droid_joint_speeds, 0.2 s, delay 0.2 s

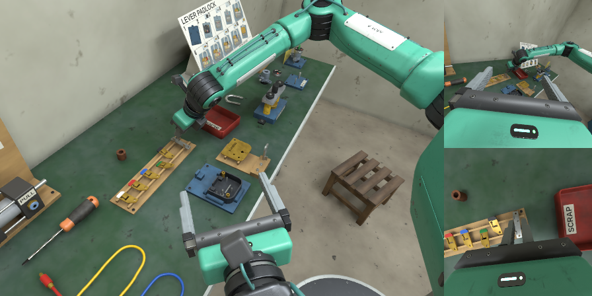R joints 99 44 -117 94 68 -63 -99, 701 -314 60, 38 -17 -91, -40 -92 1, 16. L joints 27 16 -7 133 -109 70 -5, 506 69 316, 42 -90 -7, -89 -43 15, 110. Torso joints 587. Base. Camera 478 345 675, 10 -71 -70, -98 -21 7

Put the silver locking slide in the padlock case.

[-0.10, -0.02, -0.01, -0.01, -0.13, 0.08, 0.10, 0.86, 0.00, 0.00, 0.00, 0.00, 0.00, 0.00, 0.00, 0.00, 0.000, 0.000, 0.000, 0.00]
